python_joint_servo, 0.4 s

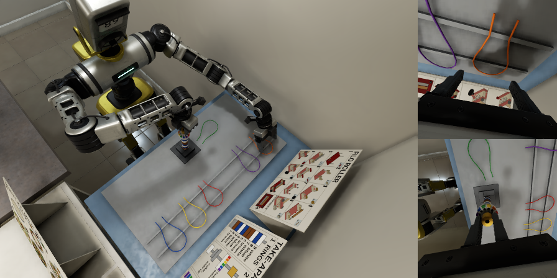R joints 111 9 -98 89 111 -87 163, 409 26 222, 0 0 -100, 100 8 0, 22. L joints 60 27 -37 52 42 -70 7, 682 321 69, 50 -1 -87, 2 100 0, 97. Torso joints 461. Base. Camera 734 -232 984, -26 35 -90, 72 69 6
right.servo_j([1.946, 0.163, -1.708, 1.548, 1.944, -1.510, 2.839])
right.gripper.move(0.022)
left.servo_j([1.052, 0.474, -0.638, 0.902, 0.728, -1.219, 0.124])
left.gripper.move(0.097)
torso.move(0.461)
base.move(0.000, 0.000, 0.000)

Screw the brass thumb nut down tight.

right.servo_j([1.946, 0.163, -1.709, 1.548, 1.944, -1.509, 2.804])
right.gripper.move(0.037)
